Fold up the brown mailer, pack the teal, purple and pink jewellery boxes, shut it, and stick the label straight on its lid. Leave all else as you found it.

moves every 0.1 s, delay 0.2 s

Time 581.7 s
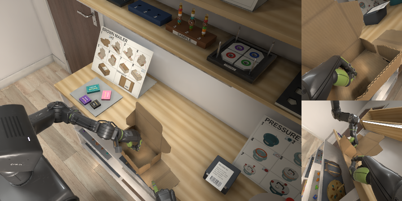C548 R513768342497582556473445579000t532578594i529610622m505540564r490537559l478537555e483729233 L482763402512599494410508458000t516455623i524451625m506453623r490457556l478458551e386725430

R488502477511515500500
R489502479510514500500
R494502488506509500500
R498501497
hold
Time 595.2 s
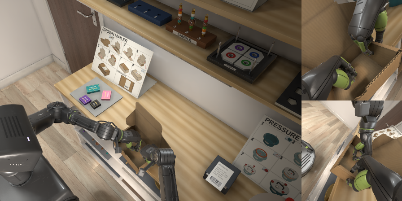C548 R499755379507600503438502578005t516532624i516559624m507545563r489543556l478542551e518724289 L482763402513599494410509458000t515458620i524452625m504454622r490458560l478459554e386726430

Ll501501501
R501502500503500503500
R501501499507500506500
R501499499508500507500 Lt500502500
R501498499509500507500
R501497500509500508500 Lt500502501
R501496500509500508500
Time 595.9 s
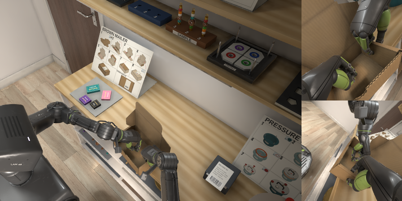C548 R500755379498599514438488578004t515533624i516560624m507545563r489543556l478542551e516726283 L483763402513599494410509458000t515458620i524452625m504454622r490458561l479460555e386726430

R500495500510500507500
R499493501510500507500e497502488
R499493502506500505500t504531486i505476488 Li502496502
Lm499493505
Lt500502500
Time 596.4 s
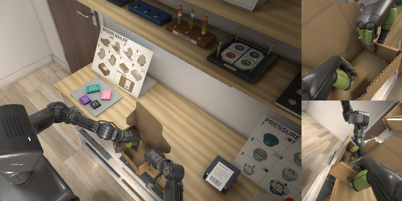C548 R500755378487595527441471575000t516536623i517554623m507544563r489543556l478542551e514728277 L483763402513599494410509458000t515459620i524453624m504454622r490458561l479460555e386726430

hold
Li502494502
Lt499501500
R498495503t504529487i505478488 Lm499492505
R498498503500500499500t503525490i504482491
R498502503498499498500t503521492i503485493
R497505504497499498500t502519493i502487494
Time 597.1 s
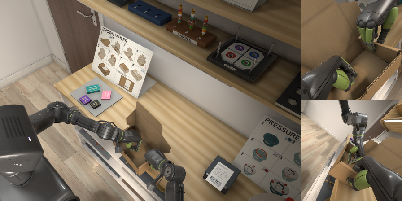C548 R500755378488595527441471575000t516536624i516554624m507544563r489543556l478542551e514728277 L482763402513599494410509458000t515460620i524453625m504454622r490458561l479460555e386726430

R497509504497500497500t502517494i502489495
R497512504496500497500t502515495i502490496
R497515504496500498500t501514495i502490496
R497515504497500499500t501513496i502491496
hold
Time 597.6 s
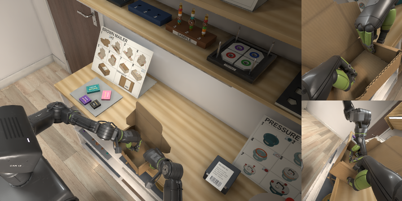C548 R500756378492597523440477576000t516536623i517555624m507545562r489543556l478542551e515727279 L482763402513599494410509458000t515460620i524452625m504454622r490458561l479460555e386726430

Rt501513497i501492497
hold
Rt501513496
R498513503t502518494i502487495 Li501496501m499494504
R498509503497499500500t503529487i504478489m499500502r500500501
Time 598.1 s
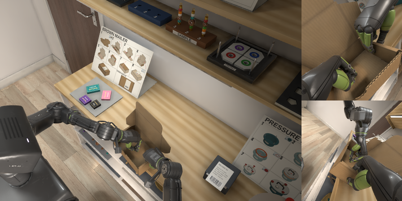C548 R500756378493597522440478577000t515535624i517555623m507545561r489543556l478542551e515727279 L482763402513599494410509458000t515460620i524452625m504453622r490458561l479460555e386726430

R497505504495499498500t503528488
R497501504495500498500t502524490i503482491r500501500
R497498504496500498500t502515495i502489496m500500501r500500499
R497497503496500498500t500504499i499498499m500500499 Li501497501
R497496502497499498500t499500500i498501500
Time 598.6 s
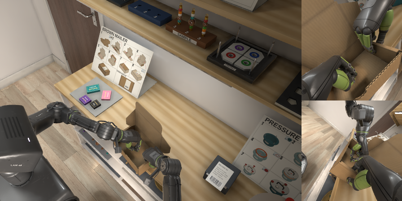C548 R500755379497599515439486578000t517535624i519554624m506545563r490543556l478542551e517726282 L482763402513599494410509458000t515460620i524452625m504454622r490458561l479460555e386726430

R498495502497499498500t499498499i499504500
R499492501497500497500t500502499i499500500
R499483499t500501499i499502500 Lt499501501
R499476497498501500500t500499499i499502500 Li501498501
R501473495497504502500
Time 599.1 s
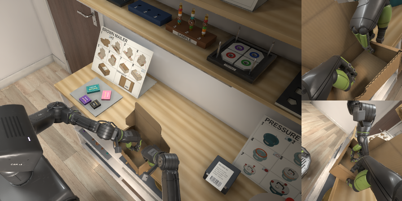C548 R499750378501599511438492578003t515532624i517557624m506545562r490543556l478542551e518723285 L482763402513599494410509458000t515460620i524452624m504454622r490458561l479460555e386726430

R504477494496507504500t500498500i500503500m500500502r500499502l500499501
R507482492495510506500t500498501i499504501m500500504r500499504
R509487491493513508500t500497501i499505501m500499508l501498505 Li500497501
R510489491493514509500i499504501m500499505r500499506l501499503
R510489491493514509500i499503501l501498504 Li500498501
